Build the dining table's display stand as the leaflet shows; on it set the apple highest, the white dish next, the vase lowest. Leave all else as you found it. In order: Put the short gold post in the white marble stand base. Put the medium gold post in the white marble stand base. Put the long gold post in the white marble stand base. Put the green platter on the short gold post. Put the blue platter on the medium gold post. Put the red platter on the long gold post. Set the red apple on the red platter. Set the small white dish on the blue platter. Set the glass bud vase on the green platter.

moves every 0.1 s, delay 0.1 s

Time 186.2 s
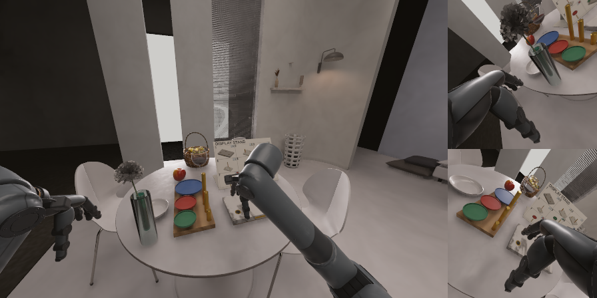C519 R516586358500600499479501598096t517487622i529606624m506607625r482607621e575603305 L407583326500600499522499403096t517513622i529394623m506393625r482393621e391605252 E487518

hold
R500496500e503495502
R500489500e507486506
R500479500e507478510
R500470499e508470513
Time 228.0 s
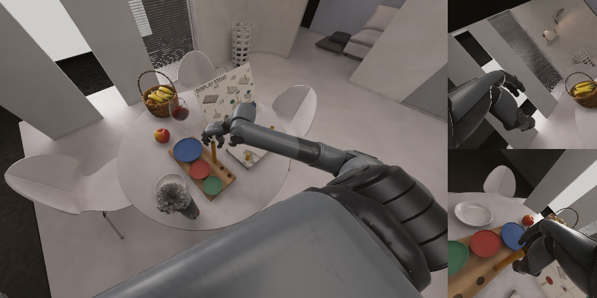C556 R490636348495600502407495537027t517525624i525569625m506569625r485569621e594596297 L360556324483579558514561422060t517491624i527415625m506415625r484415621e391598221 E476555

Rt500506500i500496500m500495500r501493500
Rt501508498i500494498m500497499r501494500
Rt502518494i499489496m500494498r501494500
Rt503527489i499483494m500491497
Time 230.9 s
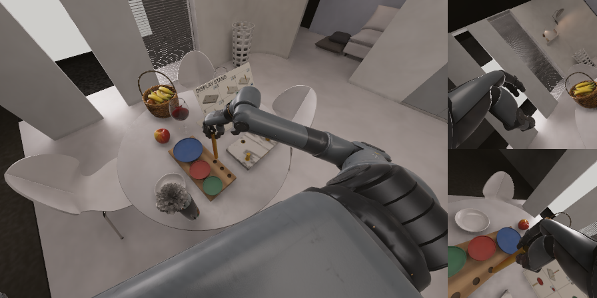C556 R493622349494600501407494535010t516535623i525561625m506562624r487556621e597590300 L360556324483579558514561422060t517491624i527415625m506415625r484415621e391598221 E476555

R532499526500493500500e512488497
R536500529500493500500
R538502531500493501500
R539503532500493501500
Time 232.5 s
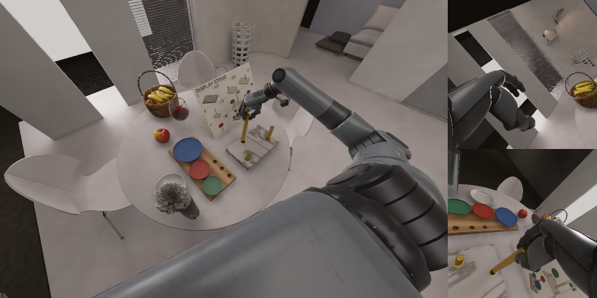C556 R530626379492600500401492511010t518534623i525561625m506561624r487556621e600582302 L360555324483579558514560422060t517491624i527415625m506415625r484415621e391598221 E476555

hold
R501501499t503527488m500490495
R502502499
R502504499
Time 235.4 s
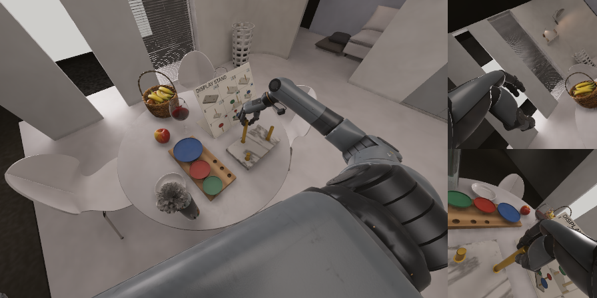C556 R531636380492600500401492511011t517534623i525561625m506562624r487556621e598586302 L360555324483579558514561422060t517491624i527415625m506415625r484415621e391598221 E476555

Rt500499500i500501500m500501500r500502500
Rt500498500i500502500m500502500r500503500
Rt500498500i500502500m500502500r500503500
R500499500t500494500i501506500m500505500r499507500
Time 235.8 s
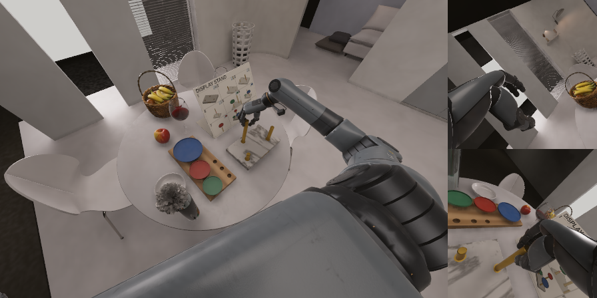C556 R531637380492600500401492511016t517531623i525563625m506564625r486558621e598587301 L360555324483579558514560422060t517491624i527415625m506415625r484415621e391598221 E476555

R500495500t500488500i501510500m500511500r499510500
R500490500t500487501i501511500m500511500r499515500
R500483499m500507500r499513500
R500478499t500496500
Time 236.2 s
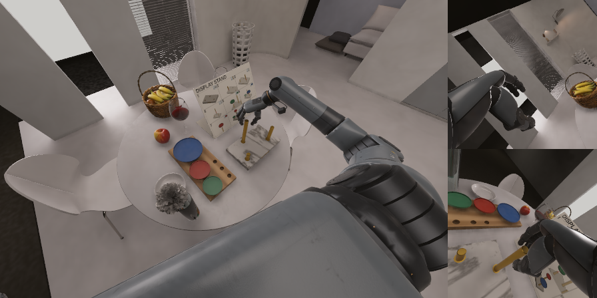C556 R531633380492600500401492511040t517519624i526575625m506575625r485573621e599585301 L360555324483579558514561422060t517491624i527415625m506415625r484415621e391598221 E476555

R500477499
R501481500
R500488500
R500494500
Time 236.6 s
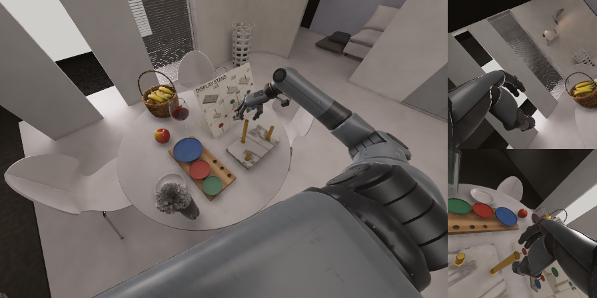C556 R531625380492600500401492511041t517518623i526576625m506576625r485576621e600582302 L360555324483579558514561422060t517491624i527415625m506415625r484415621e391598221 E476555

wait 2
R500500500
hold
Ri500501500
Rt500493501i501509499m500504500
Rt499475500i503527496m500516499r499510500
Rt500460494i504539491m500536494r498525498
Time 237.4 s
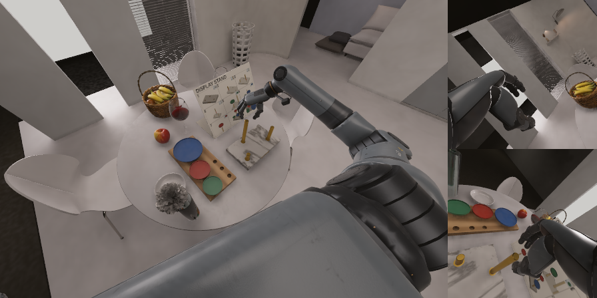C556 R531624380492600500401492511048t517514624i527581625m506578625r485577621e600582302 L360555324483579558514561422060t517491624i527415625m506415625r484415621e391598221 E476555

Rt500455484i505543483m500543488r496542489
Rm500537485r496541485
Rt501482488i502515490r497528487
Rt500486490m500511493r498515491
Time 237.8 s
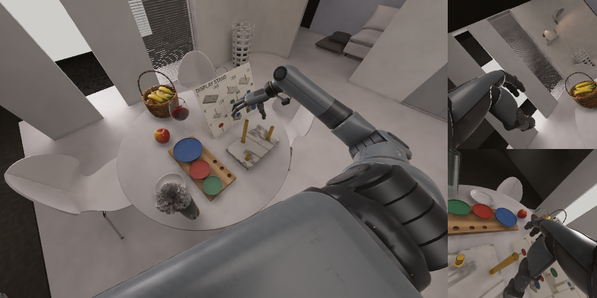C556 R531624380492600500401492511096t518478617i531627609m506624612r480621610e600582302 L360555324483579558514561422060t517491624i527415625m506415625r484415621e391598221 E476555

hold
Ri500501499
hold
R500500499
R497503495
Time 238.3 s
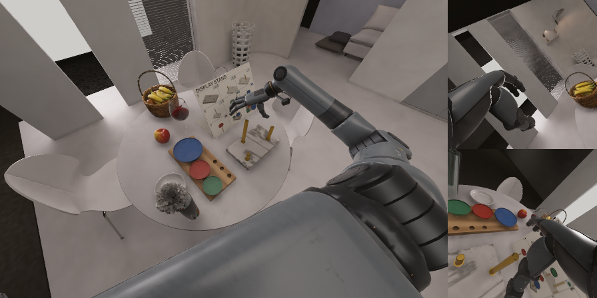C556 R531624380492600500401492511096t517463607i532630606m506631608r479631604e600582302 L360555324483579558514561422060t517491624i527415625m506415625r484415621e391598221 E476555

R492506488t500502502i500497503m500496503r500497503
R485510477500498500500t500502501i500499501m500499501r501495504
R480515468500496500500t499507505i500496503m500497501r501494505
R475518462501493500500t500503502i499496504m500496504
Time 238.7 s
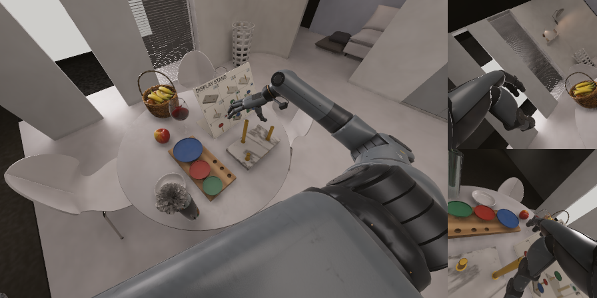C556 R526628373492600500401492509096t517465608i532628608m506629609r480627607e602584298 L360555324483579558514560422060t517491624i527415625m506415625r484415621e391598221 E476555

R473519459501490500500t500504504i499492506m500492506r501495504e502506491
R472519458500488499500t500504505i499495504m500496504r501495504
R472520458500487499500t500505505i499494504m500495504r501495504
R472519457500486500500t500505503i500496503m500495503r501495504
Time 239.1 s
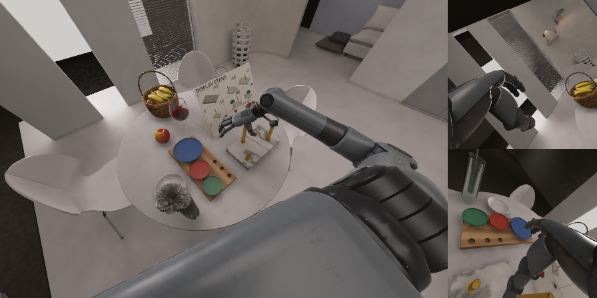C556 R514636355493600499400493494096t517471614i531621613m506623614r481621612e602588295 L360556324483579558514561422060t517491624i527415625m506415625r484415621e391598221 E476555

R472518457500486500500t500507502i499494504m500493505r501495503
R472518458500486500500t500510504i500496503r501495503
R471518458500486500500i499494504m500496503r501495503
R472517458500486499500i500497502m500495503r500496503
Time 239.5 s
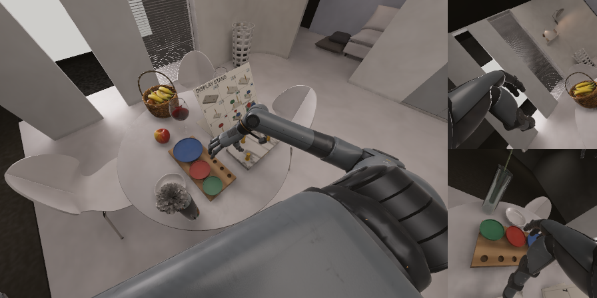C556 R502645336494600498404494473096t517480619i530616618m506616619r481615616e598593295 L360556324483579558514561422060t517491624i527415625m506415625r484415621e391598221 E476555

R472516459501487499500t500503501i500496503m500495503r500496503
R476513465501489500500t500499499i500496502m500495503r500496502
R480511470500491500500i500496503
R486508479500495500500t500501501i500498501m500499500
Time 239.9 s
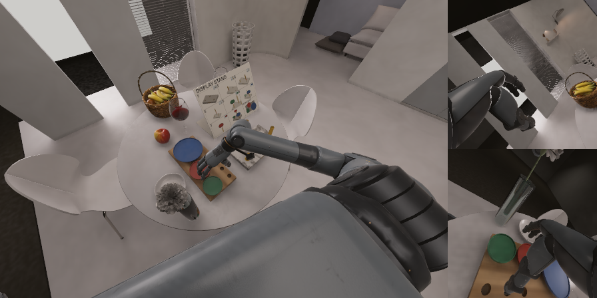C556 R491651320495600498411495455096t517483619i530611621m506611623r482610619e592599296 L360556324483579558514560422060t517491624i527415625m506415625r484415621e391598221 E476555

R492504488500498500500t500506502i500496501m500499500
Rt500499500i500498500
R500500499t500500501
R500500500
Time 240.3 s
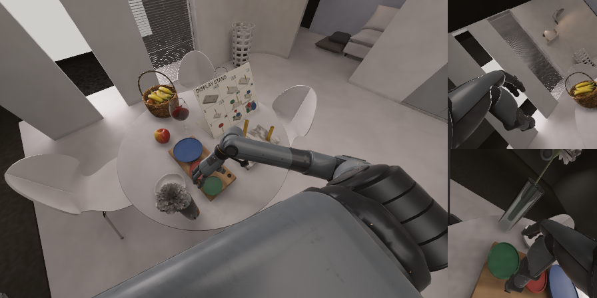C556 R488653315496600498412495452096t517485620i529604624m506609623r482609619e590600296 L360556324483579558514561422060t517491624i527415625m506415625r484415621e391598221 E476555

hold
hold
hold
R501504499
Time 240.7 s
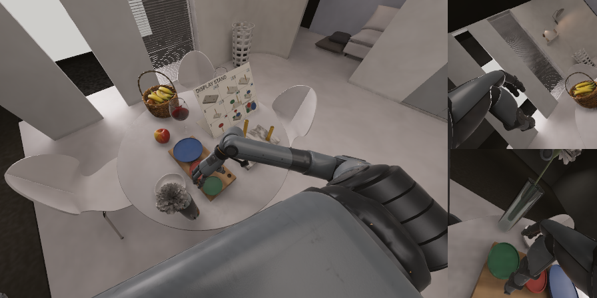C556 R487653315496600498412495452096t517484621i529604624m506609623r482609619e590600296 L360556324483579558514561422060t517491624i527415625m506415625r484415621e391598221 E476555

R501509498
R501515496
R502521494
R502523494499499501500
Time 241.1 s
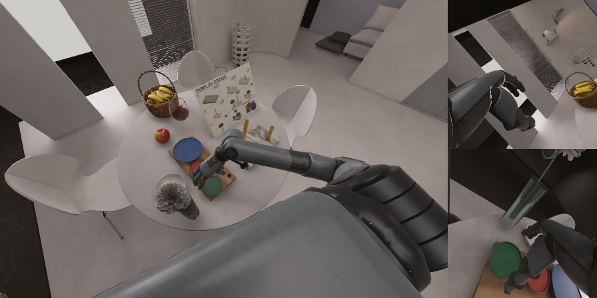C556 R488658314496600498412495452096t517484621i529604624m506609623r482609619e590602294 L360556324483579558514561422060t517491624i527415625m506415625r484415621e391598221 E476555

R502521496
R501518497500500500500
R501514498
R500510499
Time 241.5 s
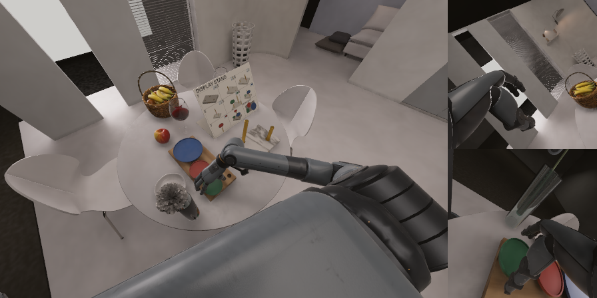C556 R488667312495600497413494452096t517484621i529604624m506609623r482609619e589604292 L360556324483579558514561422060t517491624i527415625m506415625r484415621e391598221 E476555

R500506500t500504502i500498501m500498502r500499501
R500503500t500506502i500495501m500496502r500496502
R500502500t500506502m500496501
Ri500496500m500495500r500496501
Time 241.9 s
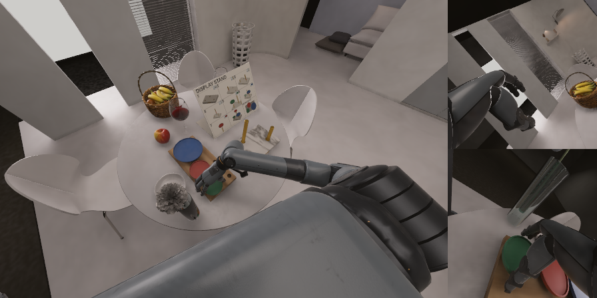C556 R489669312495600497412494452096t517488622i528600625m506607625r482607621e589604292 L360556324483579558514561422060t517491624i527415625m506415625r484415621e391598221 E476555

Ri500497500m500495500r500495500
R500500500t500497499i500496500m500495500
Ri500496500m500495500r500496500
Ri500499500m500495500r500495500
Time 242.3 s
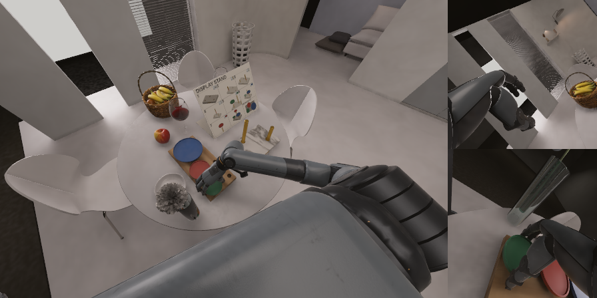C556 R488669312495600497412494452093t517488622i528596625m506601624r482602621e589604292 L360556324483579558514561422060t517491624i527415625m506415625r484415621e391598221 E476555

Ri500502500m500495500
Rm500495500r500495500
Rm500495500r500495500
Ri500501500m500495500r500495500
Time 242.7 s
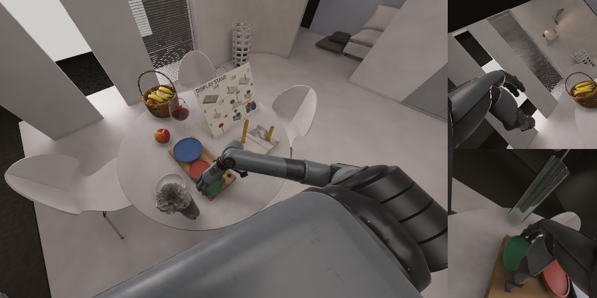C556 R488669312495600497412494452093t517487622i528597625m506595624r483596621e589604292 L360556324483579558514561422060t517491624i527415625m506415625r484415621e391598221 E476555

Rt500504501i500499500m500499500r500496500
R500498500t500508502i500496500m500499500
R500496500t500511503i500494501m500498500
R500494500m500496500
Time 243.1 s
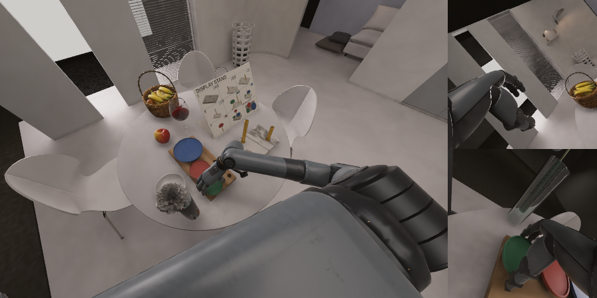C556 R488669312495600497412494452089t517490623i528595625m506595624r483592621e589604292 L360556324483579558514561422060t517491624i527415625m506415625r484415621e391598221 E476555

R500491500t499511503i499492500m500490500r500496500
R500488500r500495500
R500486499i500493500
R500484499t501513503i500495500
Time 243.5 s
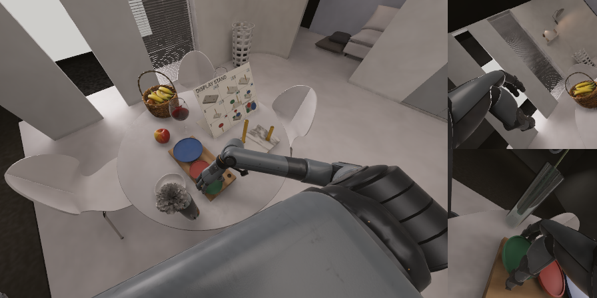C556 R488665312495600498412495452088t516489622i528593625m506594625r484588621e590603292 L360556324483579558514561422060t517491624i527415625m506415625r484415621e391598221 E476555

R500484499
R499488499
R500492499
R500495500
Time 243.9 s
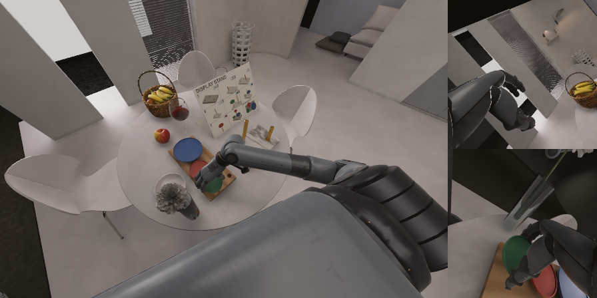C556 R488659311495600497412494452087t517490623i528593625m506594625r484587621e591601293 L360556324483579558514561422060t517491624i527415625m506415625r484415621e391598221 E476555

hold
hold
hold
R502498503
R506496508500502500500
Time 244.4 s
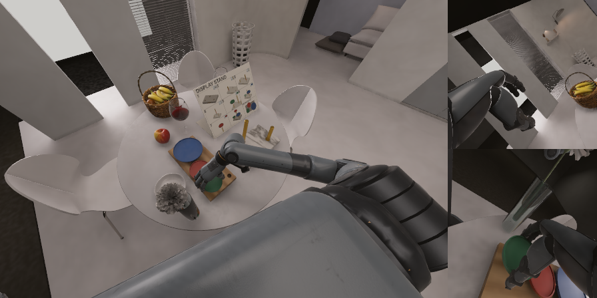C556 R488658312495600497412494452087t517490623i528593625m506594625r484587621e591601294 L360556324483579558514561422060t517491624i527415625m506415625r484415621e391598221 E476555

R512494516500505500500t500511503m500492500
R517491523500508500500
R523488530500512500500
R527486535500515499500e516488493
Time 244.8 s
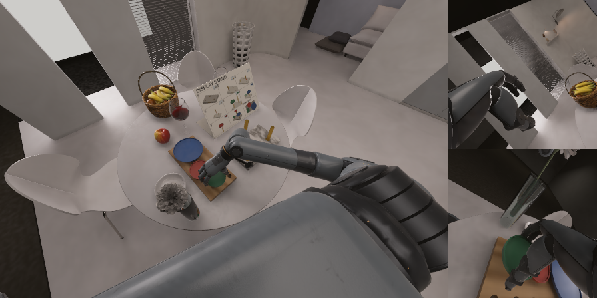C556 R494655320495600498408494460088t517489622i528593625m506594625r484587621e597597293 L360556324483579558514561422060t517491624i527415625m506415625r484415621e391598221 E476555

R529486537500516499500e516487493
R530486537500516499500
R531485537501515499500
R532485537501515500500
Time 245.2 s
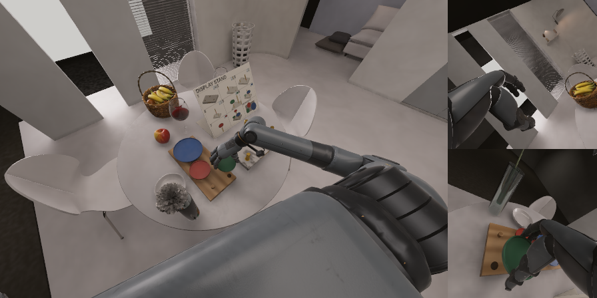C556 R507649336496600499401496483088t517489623i528593625m506594625r484587621e603590290 L360556324483579558514561422060t517491624i527415625m506415625r484415621e391598221 E476555

R532486535500515500500
R531487533500514499500
R526488528501512499500
R522491523501509499500
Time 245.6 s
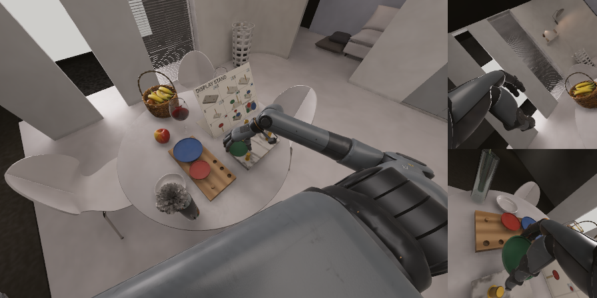C556 R521642351496600501400496505088t517489623i528593625m506594625r484587621e608585288 L360556324483579558514561422060t517491624i527415625m506415625r484415621e391598221 E476555

R515494515
R509497509500502500500
R503498504
R501499501
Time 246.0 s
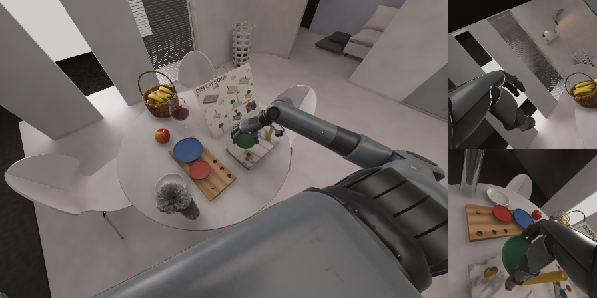C556 R527640356496600501401496512088t517489623i528593625m506594625r484587621e608584288 L360556324483579558514561422060t517491624i527415625m506415625r484415621e391598221 E476555

hold
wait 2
Rt499511503i500494501
hold
hold
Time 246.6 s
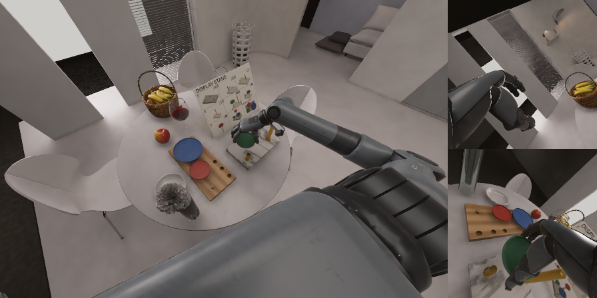C556 R527640357496600501401496512088t517489622i528593625m506594625r484587621e608584288 L360556324483579558514561422060t517491624i527415625m506415625r484415621e391598221 E476555

R502503498
R504506495
R508511492
R511515489
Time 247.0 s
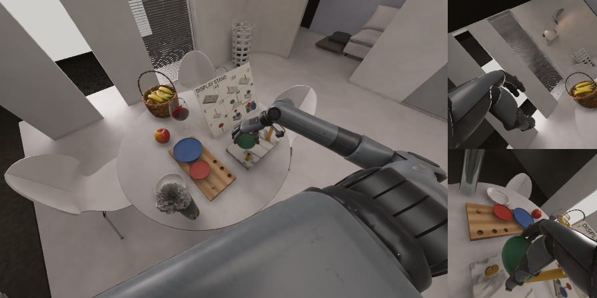C556 R528642355496600501401496512088t516489622i528593625m506594625r484587621e609584286 L360556324483579558514560422060t517491624i527415625m506415625r484415621e391598221 E476555

R512517488t501511503
R511517489501499500500
R508517491
R504515494
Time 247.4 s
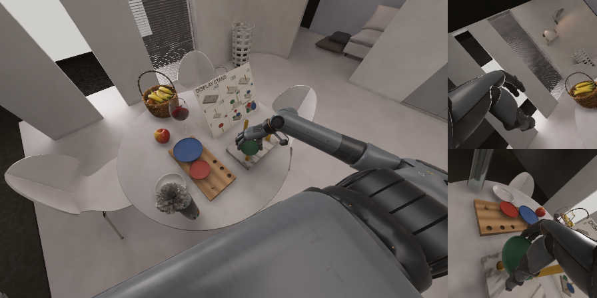C556 R533650351496600502401496511088t517489622i528593625m506594625r484587621e611584280 L360556324483579558514561422060t517491624i527415625m506415625r484415621e391598221 E476555

R501513498
R499510501
R498508502
R498506502
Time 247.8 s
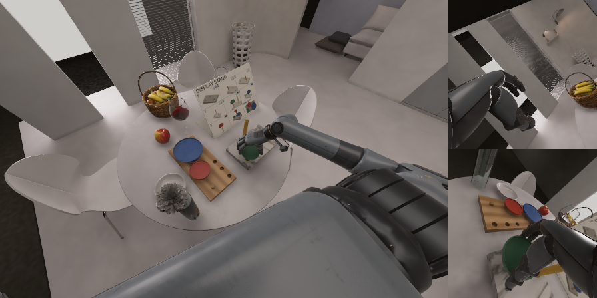C556 R533655350496600502401496511088t517489622i528593625m506594625r484587621e610587280 L360556324483579558514561422060t517491624i527415625m506415625r484415621e391598221 E476555

R499505501
R499505501
R500504500
R500502500
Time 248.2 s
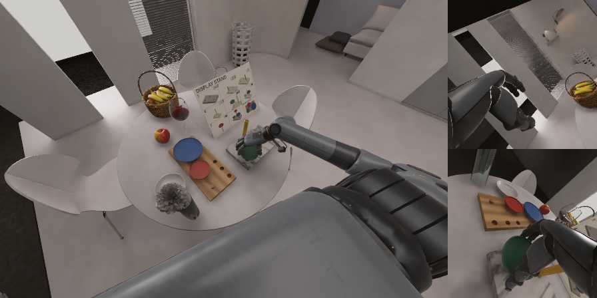C556 R533657350496600502401496511088t517489622i528593625m506594625r484587621e609588281 L360556324483579558514561422060t517491624i527415625m506415625r484415621e391598221 E476555

R500501500
hold
hold
R500501500
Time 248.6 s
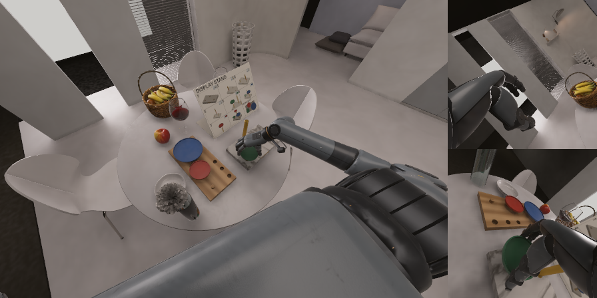C556 R533658350496600502401496511088t517489622i528593625m506594625r484587621e609588281 L360556324483579558514561422060t517491624i527415625m506415625r484415621e391598221 E476555

R500503500
R500505500
R500506500
R500506500
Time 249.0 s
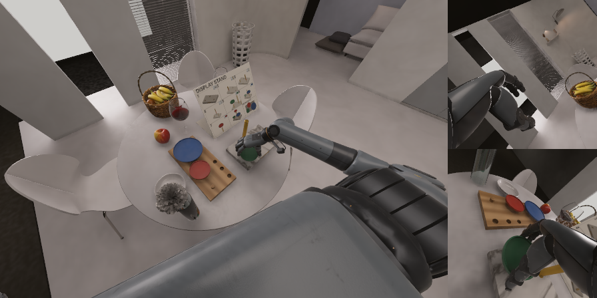C556 R533660350496600502401496511088t517489622i528593625m506594625r484587621e608589281 L360556324483579558514561422060t517491624i527415625m506415625r484415621e391598221 E476555

R500505500
hold
Rt500508503i500496501m500495500
Rt500503501i500499500m500498500
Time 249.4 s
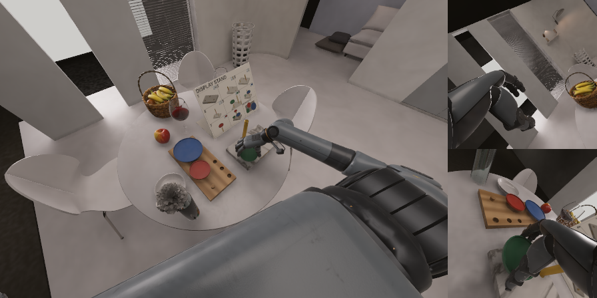C556 R533661351496600502401496511088t517489622i528593625m506594625r484587621e608589281 L360556324483579558514561422060t517491624i527415625m506415625r484415621e391598221 E476555

Rt500499500i500501500m500501500r500501500
R501501499t500499500i500501500r500502500
Rt500499499i500502500m500502500r500503500
R500500500t500498499i500503500m500503500r500503500
Rt500495498i501507500m500508500r499507500
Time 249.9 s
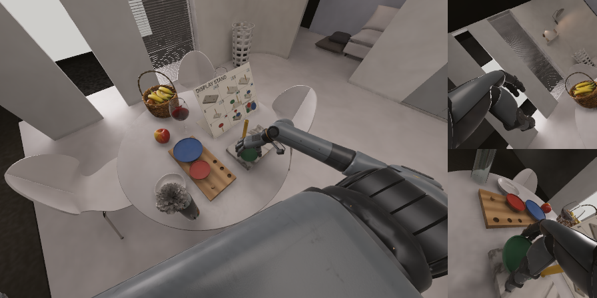C556 R533661350496600502401496511091t517487622i528595625m506596625r484589621e608589281 L360556324483579558514561422060t517491624i527415625m506415625r484415621e391598221 E476555

R500496500t500493496i501513497m500513498r499515500
R500491499t500496498r498518499
R500484499t501500500m500507499
R500480500t500503502
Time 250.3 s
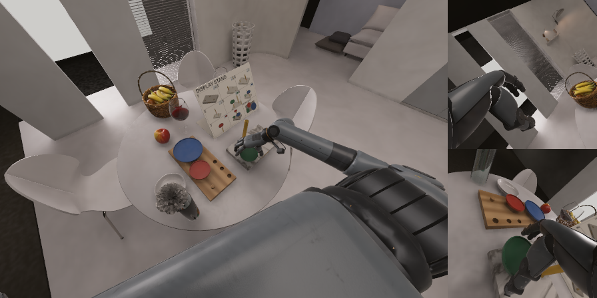C556 R533658350496600502401496511096t517481619i529607623m506608623r482606621e609588281 L360556324483579558514561422060t517491624i527415625m506415625r484415621e391598221 E476555

R500480500i500501500r500502499
R500483500t500502501
R500490500
R500495500
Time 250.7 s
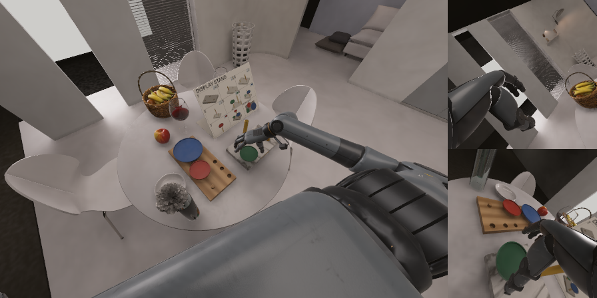C556 R533650350496600502401496511096t517484621i529609622m506610623r482609620e611585281 L360556324483579558514561422060t517491624i527415625m506415625r484415621e391598221 E476555

R500498500
hold
hold
hold
R499499500499503500500
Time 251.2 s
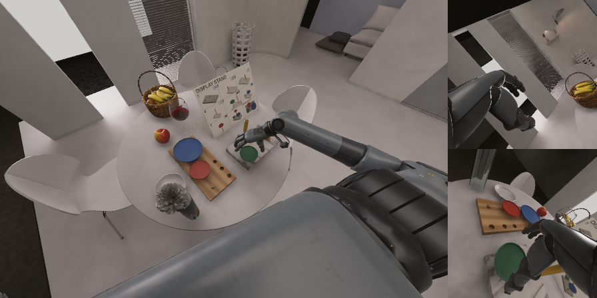C556 R533650350496600502401496511096t517484621i529609622m506610623r482609620e611584281 L360556324483579558514561422060t517491624i527415625m506415625r484415621e391598221 E476555

R498497500498506501500
R495495501497510501500
R492495502496513501500t500503501i500497501m500496501r500498501
R488497503495516502500t500504501m500498500r500497501
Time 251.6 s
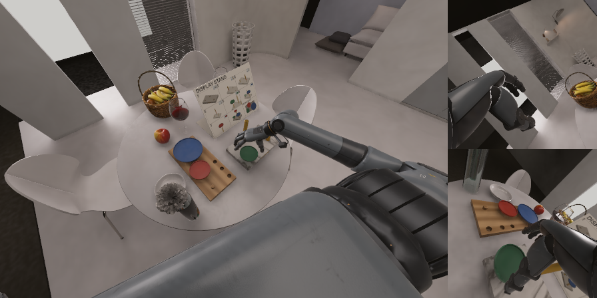C556 R531648351496600499403496522096t517484621i529608622m506610624r482609620e611585280 L360556324483579558514561422060t517491624i527415625m506415625r484415621e391598221 E476555

R485499504495517502500t500503501m500497501r500498501
R482501505494517502500t500503501i500497501m500496500r500496501
R480503505494517502500t500504502i499495502m500493501r501494500
R478504506494517502500t500508502i499492501
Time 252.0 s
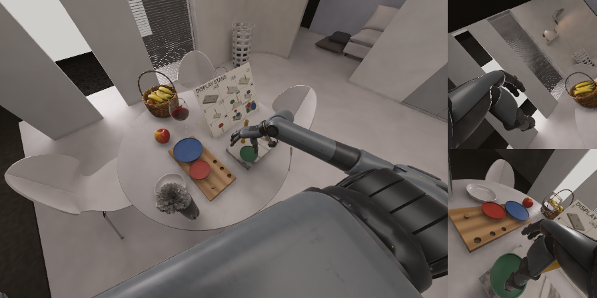C556 R524648352492599492412496547096t517488622i529605624m506605624r482606621e607591281 L360556324483579558514561422060t517491624i527415625m506415625r484415621e391598221 E476555

R477505506494517501500t500509501i499492500m500494500r501493500
R477506507494517501500t500507501i500495500m500495500r501494500
R476507507494517501500t500505500i500495500m500494500r501494500
R476507507494517501500t500505500i499494500m500495500r501495500
